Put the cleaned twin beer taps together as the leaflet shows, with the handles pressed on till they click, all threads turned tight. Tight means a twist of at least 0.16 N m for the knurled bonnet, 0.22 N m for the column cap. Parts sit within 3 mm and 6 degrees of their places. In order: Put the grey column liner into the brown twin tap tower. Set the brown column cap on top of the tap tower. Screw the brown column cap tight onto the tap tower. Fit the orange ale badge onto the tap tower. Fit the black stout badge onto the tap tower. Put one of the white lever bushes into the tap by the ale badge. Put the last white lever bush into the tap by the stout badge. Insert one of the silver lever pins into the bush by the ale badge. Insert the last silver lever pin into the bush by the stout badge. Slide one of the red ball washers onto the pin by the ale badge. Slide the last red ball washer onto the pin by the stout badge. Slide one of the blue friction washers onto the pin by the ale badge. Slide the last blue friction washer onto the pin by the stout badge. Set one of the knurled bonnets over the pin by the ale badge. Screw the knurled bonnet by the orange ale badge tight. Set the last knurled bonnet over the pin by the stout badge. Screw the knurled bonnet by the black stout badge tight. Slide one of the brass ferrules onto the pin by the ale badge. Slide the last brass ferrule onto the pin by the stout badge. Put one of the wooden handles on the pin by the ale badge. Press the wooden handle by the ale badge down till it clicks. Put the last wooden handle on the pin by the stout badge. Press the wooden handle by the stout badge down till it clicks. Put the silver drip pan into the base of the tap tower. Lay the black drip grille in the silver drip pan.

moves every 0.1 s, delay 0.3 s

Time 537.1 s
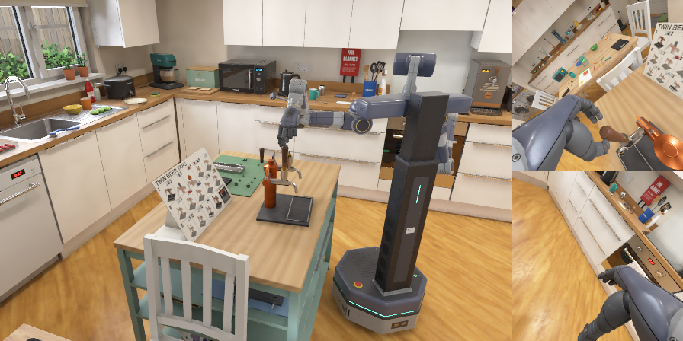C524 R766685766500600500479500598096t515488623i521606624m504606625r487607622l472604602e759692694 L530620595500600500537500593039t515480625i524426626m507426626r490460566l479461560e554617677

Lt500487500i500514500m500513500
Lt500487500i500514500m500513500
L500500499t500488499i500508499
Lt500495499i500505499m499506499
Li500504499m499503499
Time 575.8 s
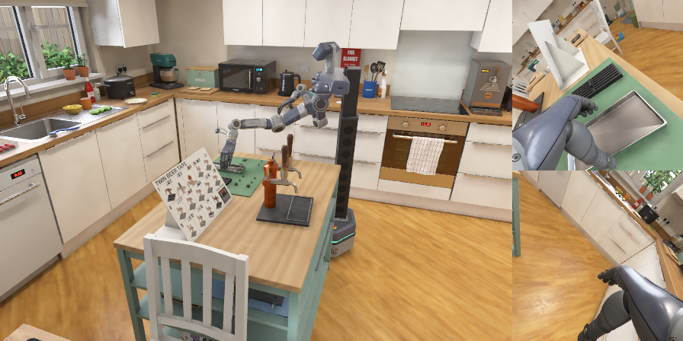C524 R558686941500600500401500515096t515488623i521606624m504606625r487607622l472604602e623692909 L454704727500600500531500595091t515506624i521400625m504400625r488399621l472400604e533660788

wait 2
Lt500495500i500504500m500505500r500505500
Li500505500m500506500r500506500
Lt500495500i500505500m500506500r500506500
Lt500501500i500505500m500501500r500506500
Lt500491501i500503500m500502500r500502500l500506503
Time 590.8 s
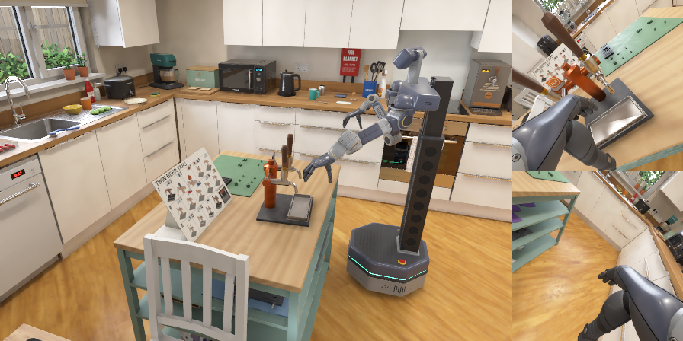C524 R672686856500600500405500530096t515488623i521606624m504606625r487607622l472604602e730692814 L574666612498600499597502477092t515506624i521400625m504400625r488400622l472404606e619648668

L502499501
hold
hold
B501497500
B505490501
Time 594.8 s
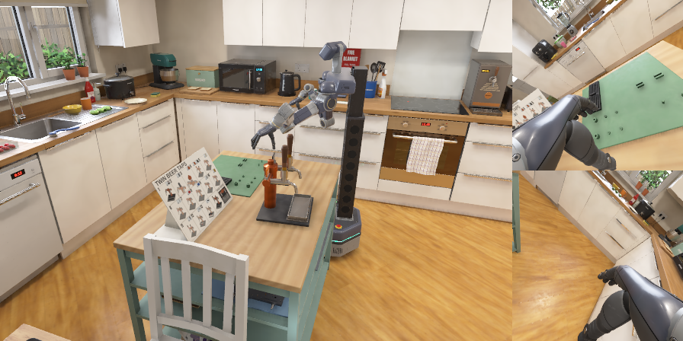C524 R567686947500600500402500518096t515488623i521606624m504606625r487607622l472604602e627692914 L504663697498600500599502489092t515506624i521400625m504400625r488400622l472404606e535649756

B540497505
B534498504
B528498503
B521498502
B514499502
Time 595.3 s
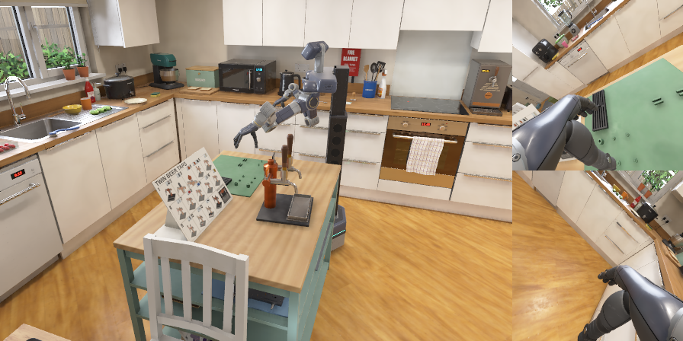C524 R540686952500600500401500516096t515488623i521606624m504606625r487607622l472604602e602692919 L483663701498600500600502492092t515506624i521400625m504400625r488400622l472404606e513649760

B507500501
hold
hold
hold
hold
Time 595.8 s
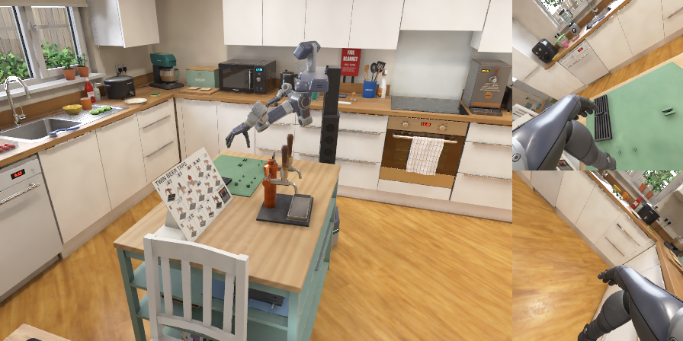C524 R530686953500600500401500515096t515488623i521606624m504606625r487607622l472604602e595692921 L475663702498600500600502492092t515506624i521400625m504400625r488400622l472404606e507649761

hold
Lm500502500
L502499500t500501500i498498500m500519497r500510500l500499500
Lt500504499i496496499m501541483r500533493l502520504
Lt500505499i495495499m502551460r501557467l506549491
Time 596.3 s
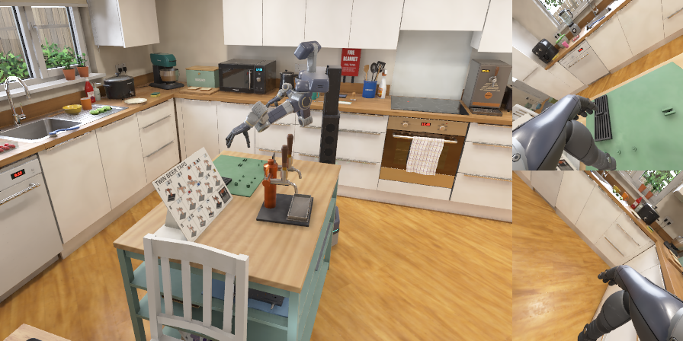C524 R531686953500600500401500515096t515488623i521606624m504606625r487607622l472604602e595692921 L475663702498600500600502492092t515506624i521400625m504400625r488400622l472404606e507649761

Lt500505499m502536455r502548450l507557465
Lm502516467r502526457l504536453
Lm501504486r500505475
Lm500501495r501500492
Lt501499500i500503501r500500495l500499494
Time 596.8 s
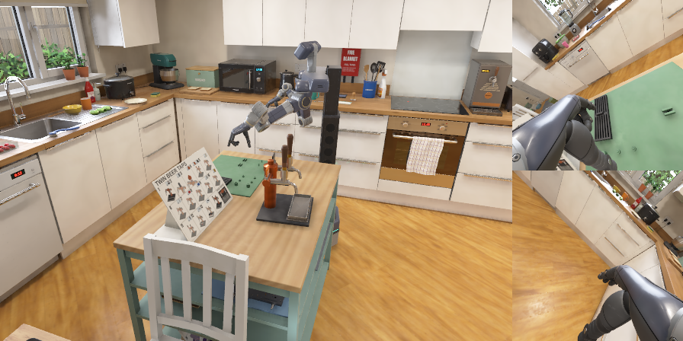C524 R531686953500600500401500515096t515488623i521606624m504606625r487607622l472604602e595692921 L476663702498600500600502492073t515512623i516395624m506455583r489459582l479460587e507649761

L499496500500498500500t500491502i499514502
L495491499500495500500t500488501i499516501
L490495497500490500500t500485501i500513500
L485506495500484500500t500488500i500510500
L482514495500482500500t500488500i500505500
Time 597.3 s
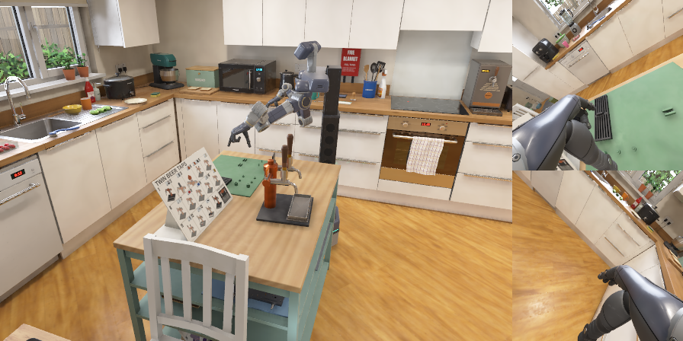C524 R531685953500600500401500515096t515488623i521606624m504606625r487607622l472604602e595692921 L475662702498600500600502495063t515508624i515403626m506456574r490460566l478461560e506648761

L481517495500481500500t500494500i500506500
L481517494500481500500t500495500i500504500
L482517494500481500500t500496500i500504500
L481517494500482500500
L481518495500482500500t500499500i500502500
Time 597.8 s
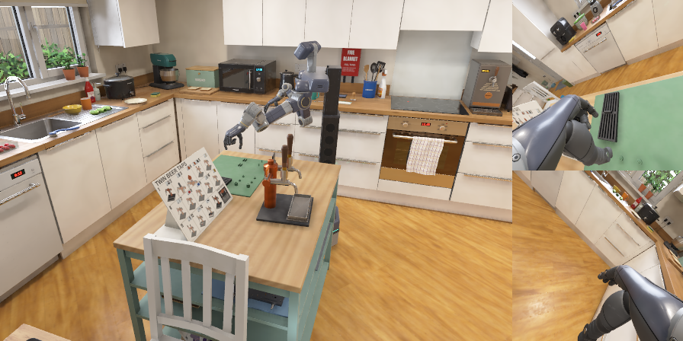C524 R531686953500600500401500515096t515488623i521606624m504606625r487607622l472604602e595692921 L465667699499600500597501526039t515491624i515417625m506456574r490460566l478461560e505652768

L481517495499481500500t500493499i501509499m500500499r500499499l500499498
L481517495499481500500t500499500i500501500m501500500r500499500l500500499
L481517494500481500500i500498500m500500501
L481517494500481500500m500500501r500500501l501500501
L481517494499481500500t500501500e497496502
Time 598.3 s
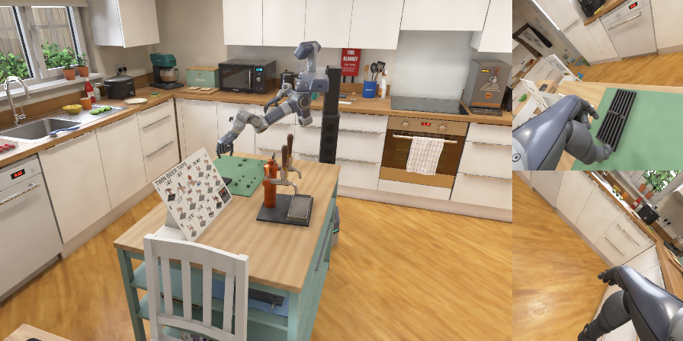C524 R531686953500600500401500515096t515488623i521606624m504606625r487607622l472604602e595692921 L454677695499600500581500558030t515485624i515424625m506456574r490460565l478461559e505656773

L481517494499481500500
L481517495500482500500
L482517494500482500500
L486517495500485501500
L493519497499490501500
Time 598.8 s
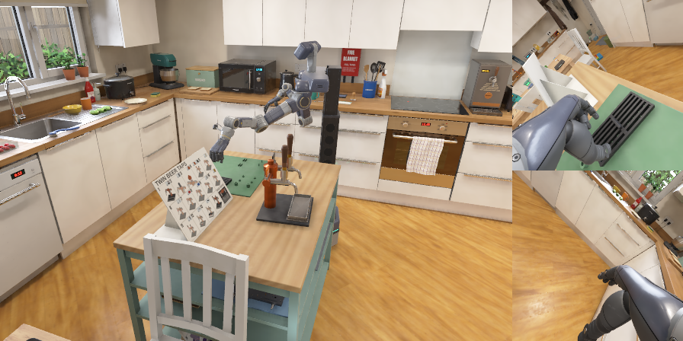C524 R531686953500600500401500515096t515488623i521606624m504606625r487607622l472604602e595692921 L443688692500600500556500583033t515486624i515420625m506456575r490459566l479461560e504653772

L497514499
L500505501500499500500
L501499501
hold
L501499500
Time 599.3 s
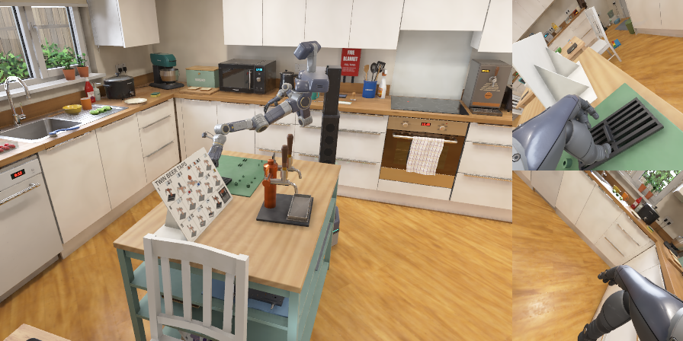C524 R531685953500600500401500515096t515488623i521606624m504606625r487607622l472604602e595692921 L437697690500600500539500592033t515486624i515420625m506456575r490459566l479461560e505652768

L501504500
L502511500
L502515500
L502514500
L502510500
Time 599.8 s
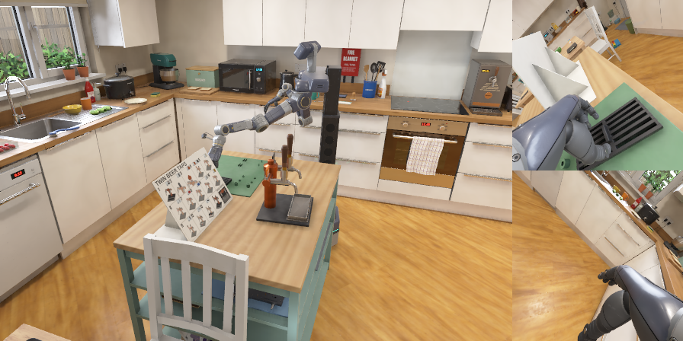C524 R531686953500600500401500515096t515488623i521606624m504606625r487607622l472604602e595692921 L437699690500600500539500592033t515486624i515420625m506456575r490459566l479461560e505652768

hold
hold
hold
hold
Lt500495500i500505500
L501499501
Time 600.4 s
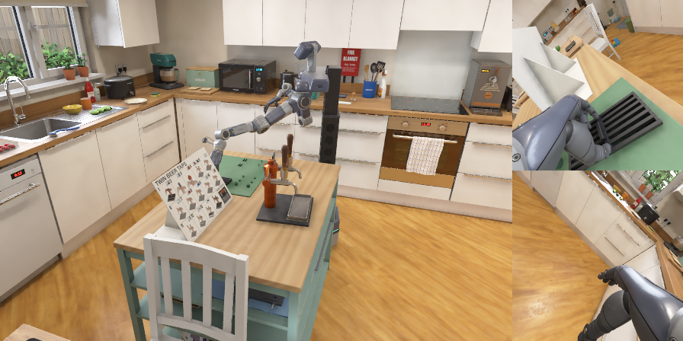C524 R531686953500600500401500515096t515488623i521606624m504606625r487607622l472604602e595692921 L438704690500600500539500592033t515486624i515420625m506456575r490459566l479461560e506654767

Lt500495500i500505500
Lt500496500i500505500
Lt500496500i500505500
Lt500496500i500505500
Lt500496500i500505500
Lt500496500i500505500
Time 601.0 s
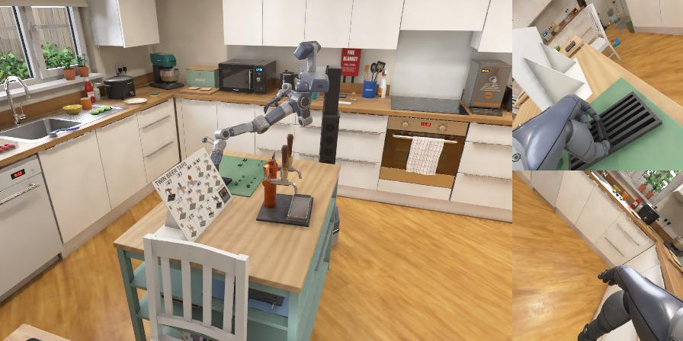C524 R531686953500600500401500515096t515488623i521606624m504606625r487607622l472604602e595692921 L438704690500600500539500592023t515480624i515427625m506456575r490459566l479461560e506654767

Lt500495499i500506499m500500499
Lt501484496i502516496m500500497r500500497l500500498
Lt502474492i504525491
Lt502472491i504527490m500500497r500500497l501500497
Lt502471491i504528490m500500497r500500497l501499497
Lm500500497r500500497
L501496500m500500497r500500497l500500498
